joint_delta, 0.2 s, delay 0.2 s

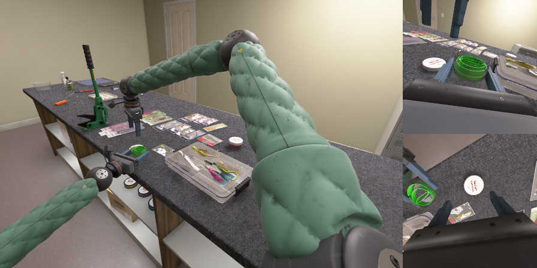R joints -56 137 36 76 -58 65 -61, 924 -503 1029, 9 2 -100, 97 -22 8, 88. L joints 66 2 -81 76 -63 3 -53, 815 -451 971, 26 -97 -1, -97 -26 0, 68. Torso joints 641. Camera 126 -76 1431, 59 -67 -45, -75 -66 1

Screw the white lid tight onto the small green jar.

R413511558429482544132500 L501501499501500499501490
